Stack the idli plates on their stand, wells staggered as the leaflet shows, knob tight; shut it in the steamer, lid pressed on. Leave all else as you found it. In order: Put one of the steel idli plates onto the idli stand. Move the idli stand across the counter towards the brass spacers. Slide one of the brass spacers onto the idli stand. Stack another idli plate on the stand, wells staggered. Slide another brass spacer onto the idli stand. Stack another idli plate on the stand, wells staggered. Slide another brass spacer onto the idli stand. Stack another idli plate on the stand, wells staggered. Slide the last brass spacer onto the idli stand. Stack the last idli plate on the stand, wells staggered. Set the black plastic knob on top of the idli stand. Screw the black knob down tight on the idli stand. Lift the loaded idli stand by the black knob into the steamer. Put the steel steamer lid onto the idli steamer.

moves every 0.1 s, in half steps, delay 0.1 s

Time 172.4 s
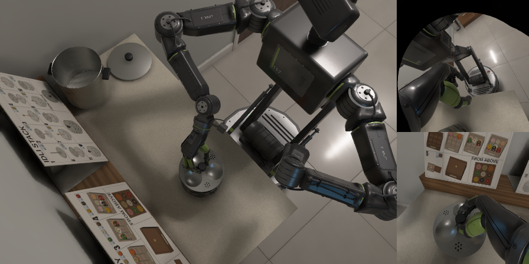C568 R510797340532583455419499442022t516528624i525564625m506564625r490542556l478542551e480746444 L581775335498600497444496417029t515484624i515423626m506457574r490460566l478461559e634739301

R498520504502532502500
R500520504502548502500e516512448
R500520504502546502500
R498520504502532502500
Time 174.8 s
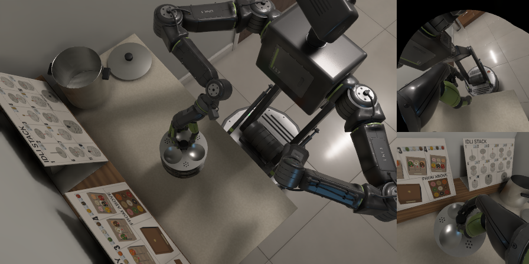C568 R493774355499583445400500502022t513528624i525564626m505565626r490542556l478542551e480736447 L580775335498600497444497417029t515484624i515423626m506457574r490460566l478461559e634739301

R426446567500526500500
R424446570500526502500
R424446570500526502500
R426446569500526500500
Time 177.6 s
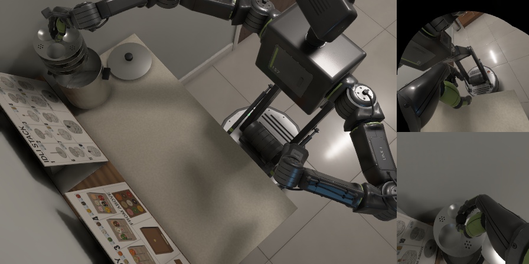C568 R387747437450584478460500592022t514528624i525564626m505565625r490543556l478542551e480729471 L580775335498600497444496417029t515484624i515423626m506457574r490460566l478461559e635739301

hold
R506490501
hold
hold
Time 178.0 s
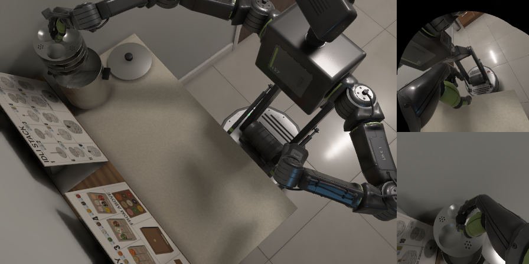C568 R387747437450584478460500592022t514528624i525564626m505565625r490543556l478542551e480730471 L580775335498600497444497417029t515484624i515423626m506457574r490460566l478461559e635739301

hold
hold
hold
hold
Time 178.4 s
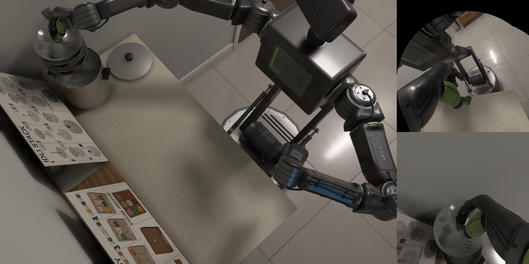C568 R387747437450584478460500592022t514528624i525564626m505565625r490543556l478542551e480730471 L580775335498600497444496417029t515484624i515423626m506457574r490460566l478461559e635739301

hold
hold
hold
R515494494m501483493
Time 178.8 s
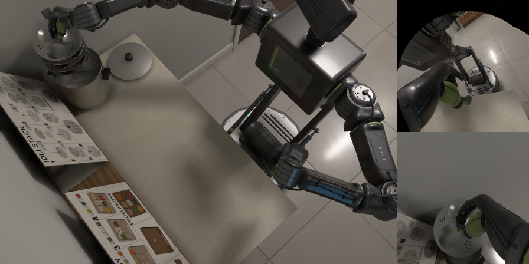C568 R387747437450583478460500592022t514528624i525564626m505565625r490543556l478542551e480730471 L580775335498600497444496417029t515484624i515423626m506457574r490460566l478461559e635739301

R527496487
R532496484
R531498486
R519516492
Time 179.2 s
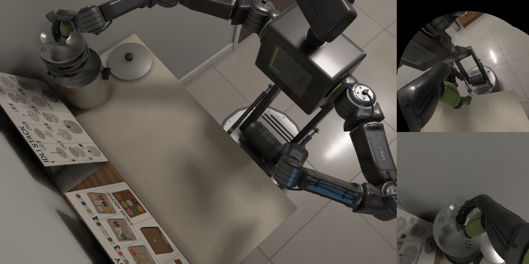C568 R391748435449583478460500592022t514528624i525564626m506565626r490543556l478542551e480730472 L580775335498600497444497417029t515484624i515423626m506457574r490460566l478461559e635739301

R510538497
R504560502
R504570502
R504576502
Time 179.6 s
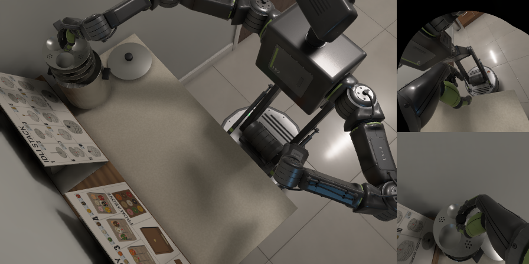C568 R393757434449583478460500592022t514528624i525564626m507565626r490543556l478542551e480734475 L580775335498600497444496417029t515484624i515423626m506457574r490460566l478461559e634739301

R506576501
R502586500
R502582500t506532487i496484494m498482491
R504574502
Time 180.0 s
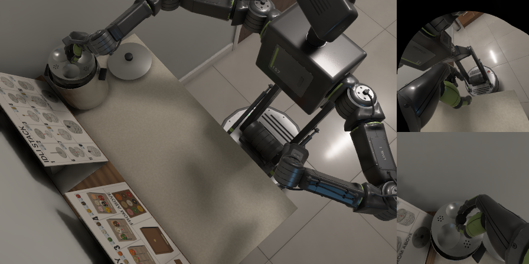C568 R392776433449583478460500592022t514528624i525564626m507565626r490543556l478542551e479742478 L580775335498600497444496417029t515484624i515423626m506457574r490460566l478461559e634739301

R508566501e498524496
R508550501e497514492
R506530501
R504514502
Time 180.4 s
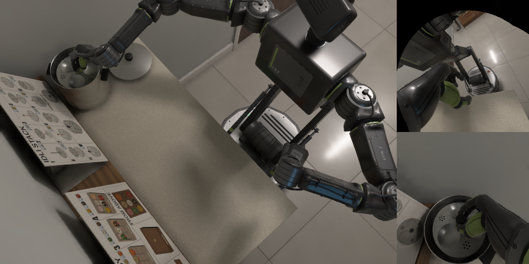C568 R392793434450583478460500592022t515528624i524564626m504565625r490543556l478542551e479747478 L580775335498600497444496417029t515484624i515423626m506457574r490460566l478461559e635739301

R504506500m501484493
hold
R506496501502500500500
hold
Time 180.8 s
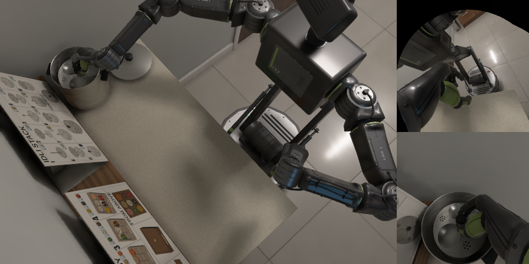C568 R392796434449583478460500592022t515528624i524564626m504564625r490543556l478542551e479748477 L580775335498600497444496417029t515484624i515423626m506457574r490460566l478461559e635739301

hold
R504498500t502525491i498487496m501488495
Rt500509498i499495499m500496499
R504494500t500499500i500501500m500501500
R504488500t500497500i500503500m499503500
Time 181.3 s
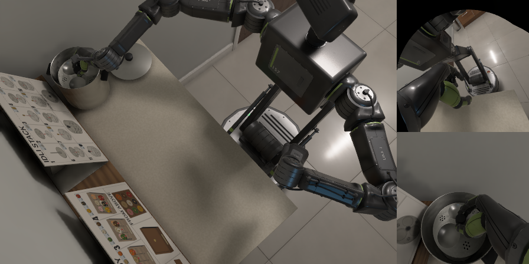C568 R392796434450584478460500592023t516527624i524565626m505565625r490543556l478542551e479748477 L580775335498600497444496417029t515484624i515423626m506457574r490460566l478461559e634739301

R506472499t500495500i500505500m500505500
R506454499t500489500i500511499m500512500r500498503l501498502
R504440502t499492500i499509499m501509500r500499503l501497503
R502432502r500498507l500499504
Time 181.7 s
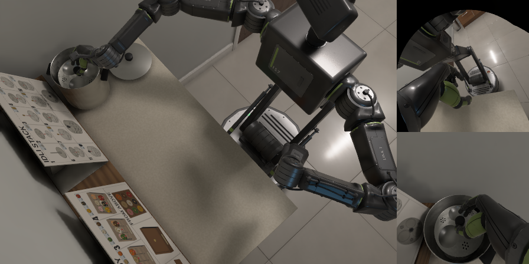C568 R392790433449583478460500592034t516522624i524571626m504571626r490543557l478541551e479746477 L580775335498600497444496417029t515484624i515423626m506457574r490460566l478461559e634739301

R507424507i500501500m501500500r500500504l500499503
R516420516t500501500r500499503l500500502
R530438533m501500500r500500502l500500502
R539462542m501500500l500500502
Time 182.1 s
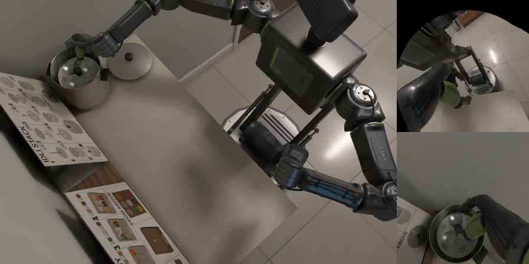C568 R394775435449583478460500592045t515517624i524577625m506576626r490541562l478539556e480741480 L580775335498600497444497417029t515484624i515423626m506457574r490460566l478461559e634739301

R528484531r500500502
R509494511r500500502l501500502
R502498500500500498500
Rr500499501l500500502
